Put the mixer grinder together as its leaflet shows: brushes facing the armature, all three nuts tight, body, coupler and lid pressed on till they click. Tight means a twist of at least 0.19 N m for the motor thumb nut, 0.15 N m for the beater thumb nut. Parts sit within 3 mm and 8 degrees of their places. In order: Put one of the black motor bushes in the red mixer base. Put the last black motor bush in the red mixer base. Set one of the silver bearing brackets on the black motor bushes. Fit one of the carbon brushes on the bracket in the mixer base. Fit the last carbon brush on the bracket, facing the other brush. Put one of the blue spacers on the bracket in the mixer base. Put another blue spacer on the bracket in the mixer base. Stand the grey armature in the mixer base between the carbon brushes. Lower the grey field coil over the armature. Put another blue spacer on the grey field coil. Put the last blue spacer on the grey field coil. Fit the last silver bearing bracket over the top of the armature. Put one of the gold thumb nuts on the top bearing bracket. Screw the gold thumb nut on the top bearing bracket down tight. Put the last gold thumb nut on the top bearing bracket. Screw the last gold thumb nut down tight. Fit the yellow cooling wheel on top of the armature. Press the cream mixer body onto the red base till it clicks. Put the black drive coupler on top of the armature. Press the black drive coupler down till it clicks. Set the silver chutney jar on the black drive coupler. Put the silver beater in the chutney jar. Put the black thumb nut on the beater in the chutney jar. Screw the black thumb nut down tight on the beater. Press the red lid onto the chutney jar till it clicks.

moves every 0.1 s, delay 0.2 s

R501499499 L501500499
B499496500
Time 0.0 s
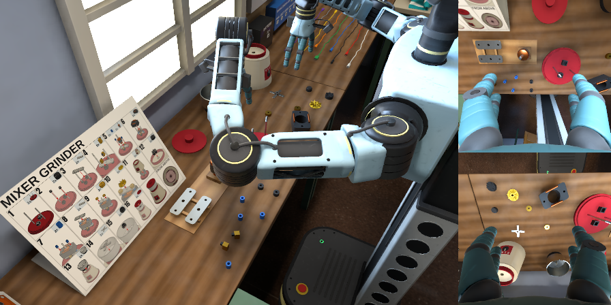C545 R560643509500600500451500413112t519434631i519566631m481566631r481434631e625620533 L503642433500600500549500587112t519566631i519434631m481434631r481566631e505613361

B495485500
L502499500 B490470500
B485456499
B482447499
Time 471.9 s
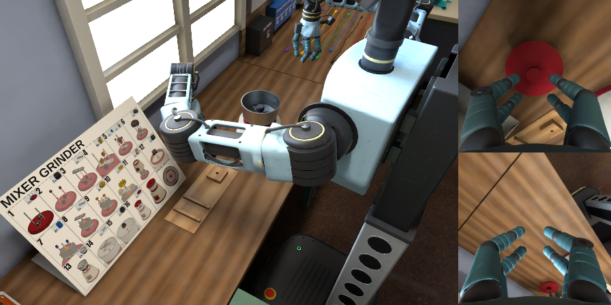C545 R569652526500600500534500406027t519478631i519521631m481522631r481478631e643609512 L468688464500600500596500527043t519530631i519470631m481471631r481530631e478625388

hold
R499498498
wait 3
R500499498 L500501498500500499500
L501504497
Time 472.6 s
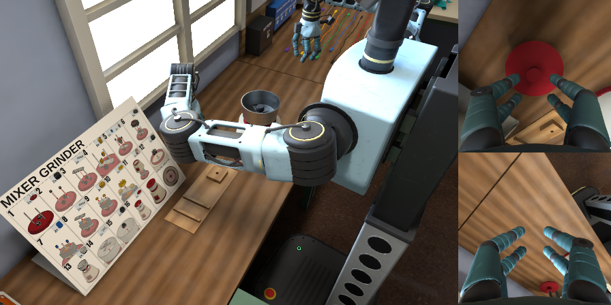C545 R568652526500600500534500406027t519478631i519521631m481522631r481478631e643609513 L468688464499600500596500527043t519530631i519470631m481471631r481530631e478625388

L501509495
L501514494
L501517494
L501518495
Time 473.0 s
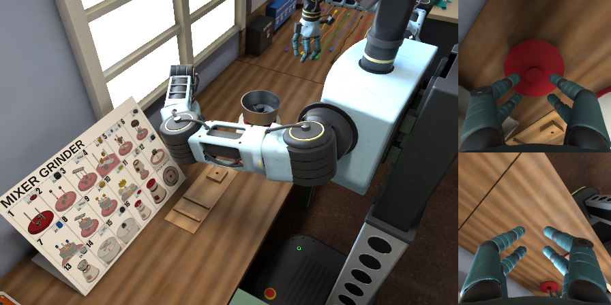C545 R568652526500600500534500406027t519478631i519521631m481522631r481478631e643609513 L468690464500600500596500527043t519530631i519470631m481471631r481530631e478625388

L501514497
L500510498
hold
hold
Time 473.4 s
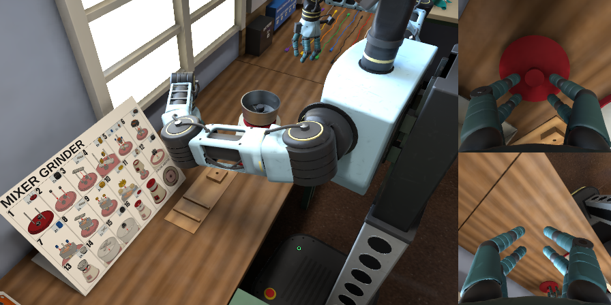C545 R568652526500600500534500406027t519478631i519521631m481522631r481478631e643609513 L468695463500600500596499527043t519530631i519470631m481471631r481530631e478628387

hold
Lt500494500i500506500m500505500r500494500
Lt500488500i500512500m500511500r500488500
Lt500488500i500512500m500511500
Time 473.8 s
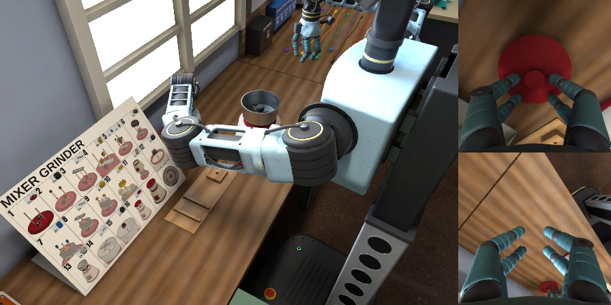C545 R568652526500600500534500406027t519478631i519521631m481522631r481478631e643609513 L468696463500600500596500527043t519530631i519470631m481471631r481530631e479628387

Lt500495500i500510500m500511500r500490500
Li500500499m500504500r500495500
Lt500500499i500500499m500504500r500496500
Lt500491497i500511496m500506497r500493497
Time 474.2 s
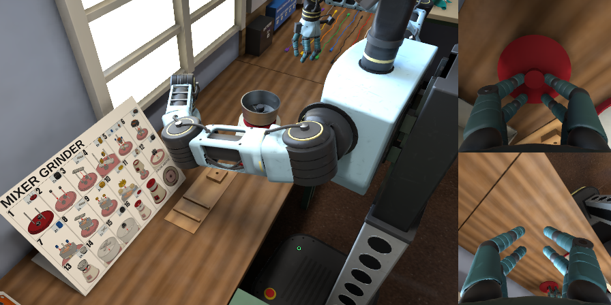C545 R568652526500600500534500406027t519478631i519521631m481522631r481478631e643609513 L468696463500600500596500527025t519521632i519479632m481482631r481518631e479628387

Lt500486495i500521493m500515494r500485493
Lt500482493i500528489m500521490r500479490
Lm500516492r500484492
Lm500511495r500490495
Lm500510495
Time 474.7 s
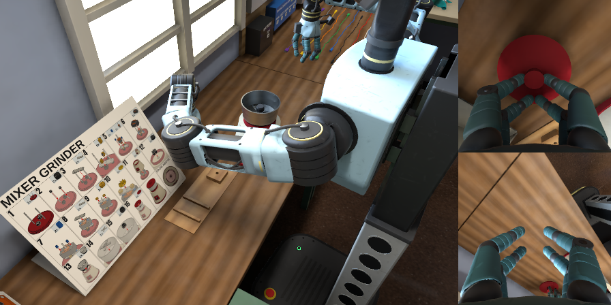C545 R568652526500600500534500406027t519478631i519521631m481522631r481478631e643609513 L468696463500600500596500527023t519519631i519480631m481493627r481506626e479628387

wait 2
L501497499
L501494499
L502486498
L504477497
L510464496
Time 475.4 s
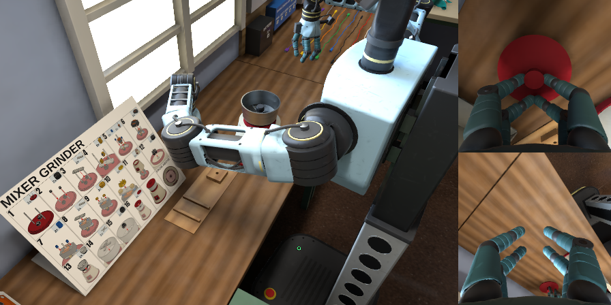C545 R568652526500600500534500406027t519478631i519521631m481522631r481478631e643609513 L468695463500600500596500527022t519519630i519480631m481494627r481505626e479628387

L516453496
L523444494
L528438493
L532435492
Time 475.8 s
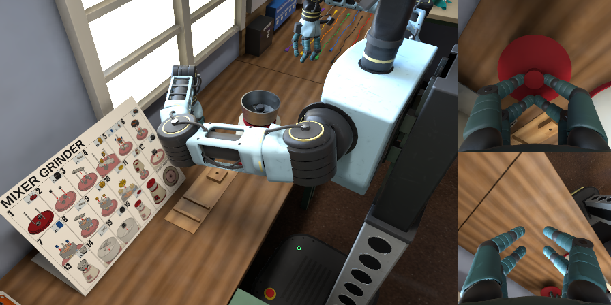C545 R568652526500600500534500406027t519478631i519521631m481522631r481478631e643609513 L471686462500600501596500527022t519519630i519480631m481494627r481505626e477625385

L533434491499500500500
L535434491
L535435491e499469504
L538438490e501463505
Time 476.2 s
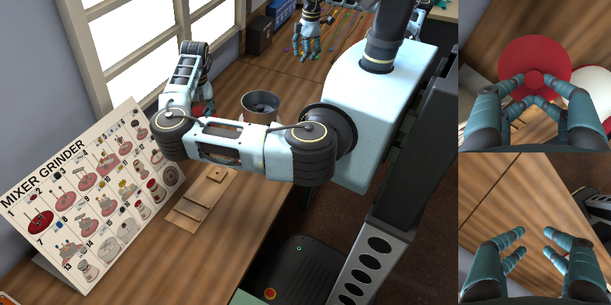C545 R568652526500600500534500406027t519478631i519521631m481522631r481478631e643609513 L480667460500600501596500527022t519519630i519480631m481494627r481505626e474617383

L541443489e503456505
L548454488e504459503
L554466487
L562480485
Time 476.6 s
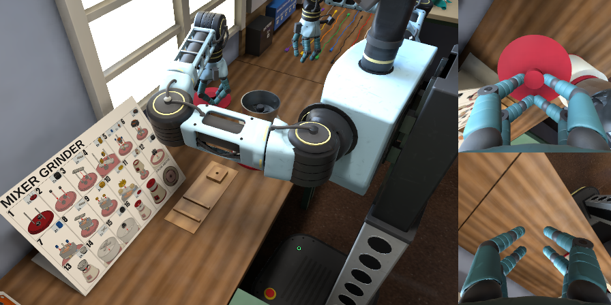C545 R568652526500600500534500406027t519478631i519521631m481522631r481478631e643609513 L491647458499600501596500527022t519519630i519480631m481494627r481505626e474606384

L565490484
L563496484
L557499486
L544501489500501499500
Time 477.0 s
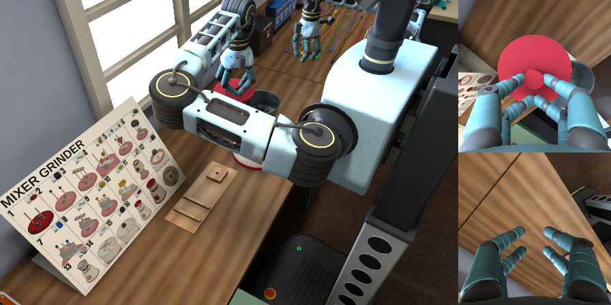C545 R568652526500600500534500406027t519478631i519521631m481522631r481478631e643609513 L509638454499600500596501527022t519519630i519480631m481494627r481505626e476598386

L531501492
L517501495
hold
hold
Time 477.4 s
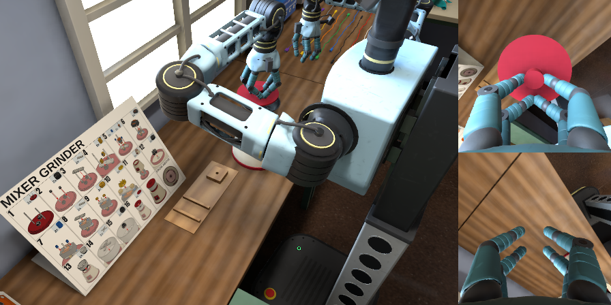C545 R569652526500600500534500406027t519478631i519521631m481522631r481478631e643609513 L525639450499600500596501527022t519518630i519480631m481494627r481505626e478597391

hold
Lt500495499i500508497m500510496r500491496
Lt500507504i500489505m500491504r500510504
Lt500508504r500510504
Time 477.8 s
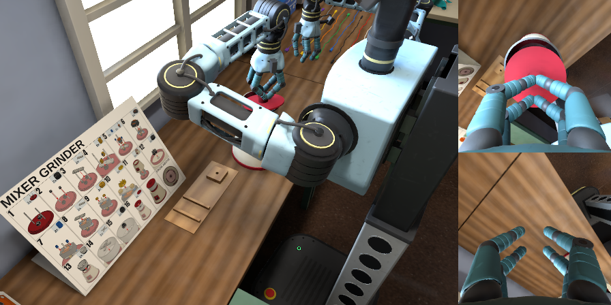C545 R568652526500600500534500406027t519478631i519521631m481522631r481478631e643609513 L527639450500600500596500526000t519507626i519496626m481494627r481505626e479597392

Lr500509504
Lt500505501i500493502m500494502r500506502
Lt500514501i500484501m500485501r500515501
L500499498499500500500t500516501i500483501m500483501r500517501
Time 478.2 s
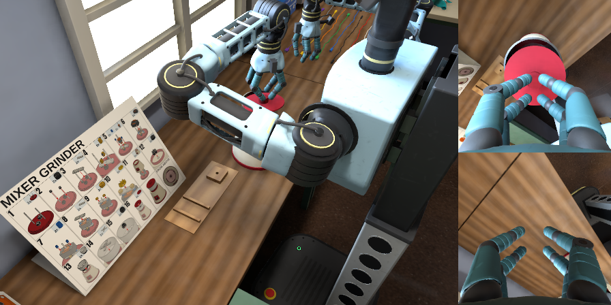C545 R568652526500600500534500406027t519478631i519521631m481522631r481478631e643609513 L527639450500600500596500526011t519514630i519487630m481487630r481513630e479597392

L500499498497500499500i500486500
L501498497495500499500t500506500
L501498497493500498500
L501498496491500498500e505494506
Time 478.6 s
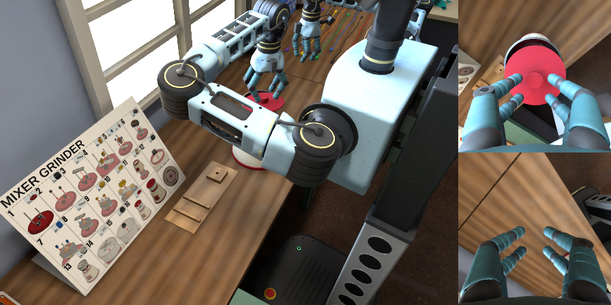C545 R568652526500600500534500406027t519478631i519521631m481522631r481478631e643609513 L527639450500600499596500526041t519529631i519472631m481472631r481528631e479597392

L500498496490500497500e505491505
L500498496491500497500e506490506
L500498497493500498500e505490504
L500499497495500499500
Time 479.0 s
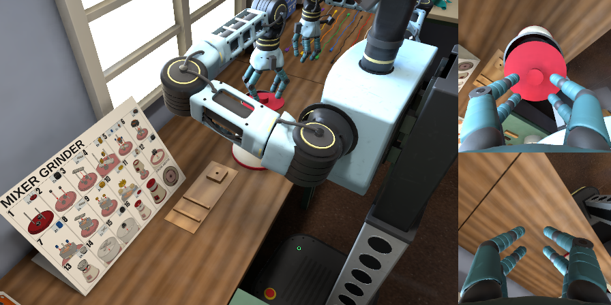C545 R568652526500600500534500406027t519478631i519521631m481522631r481478631e643609513 L527638449502599490596500526046t519531631i519469631m481469631r481531631e480596394

Le503491501
hold
hold
hold
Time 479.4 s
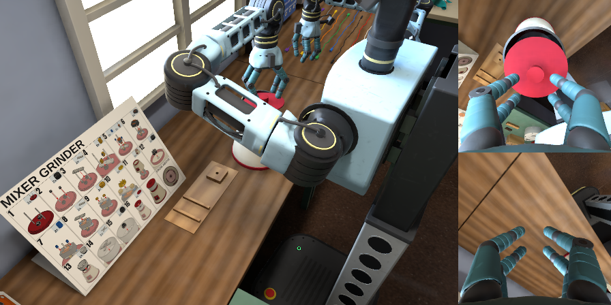C545 R568652526500600500534500406027t519478631i519521631m481522631r481478631e643609513 L527638448504598483596500526046t519531631i519469631m481469631r481531631e481593395

hold
L501501498
L501503498
L501506497
L501508497
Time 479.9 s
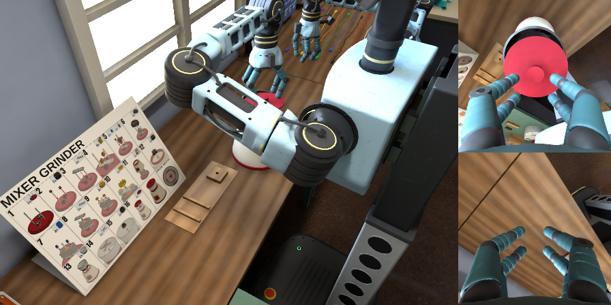C545 R568652526500600500534500406027t519478631i519521631m481522631r481478631e643609513 L527638448504598483596500526046t519531631i519469631m481469631r481531631e482592395

L501509497
L501510497
L501508497
L501506497
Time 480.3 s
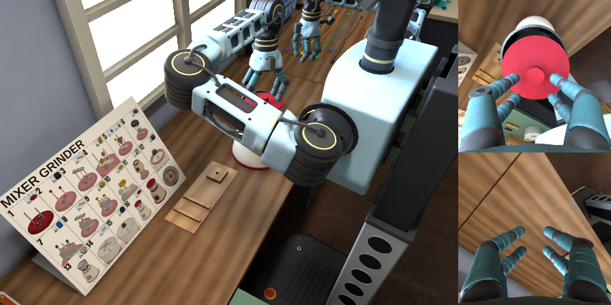C545 R568652526500600500534500406027t519478631i519521631m481522631r481478631e643609513 L527640448504598483596500526046t519531631i519469631m481469631r481531631e481593394

hold
hold
hold
Lt500494500i500506500m500506500r500494500
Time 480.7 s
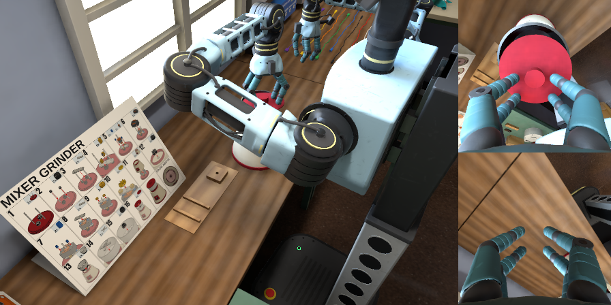C545 R568652526500600500534500406027t519478631i519521631m481522631r481478631e643609513 L527642447504598483596500526046t519531631i519469631m481469631r481531631e481594394

Lt500488500i500512500m500512500r500487500
Lt500488500i500512500m500513500
Lt500489500i500512500m500512500r500488500
Lt500496499i500506499m500507498r500493498
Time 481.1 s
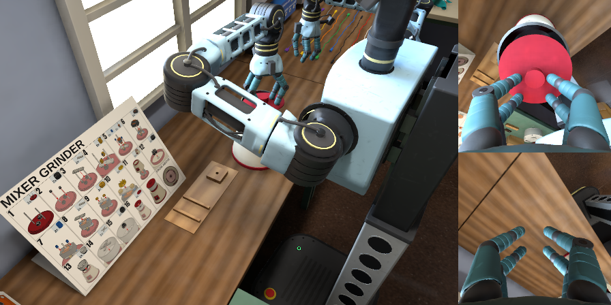C545 R568652526500600500534500406027t519478631i519521631m481522631r481478631e643609513 L527643447504598483596500526031t519523631i519476631m481476632r481524632e481594394

Lt500491496i500514495m500512495r500487495
Lt500485493i500523489m500519490r500481490
Li500523489r500483491
Lt500483494i500526489m500514494r500486494
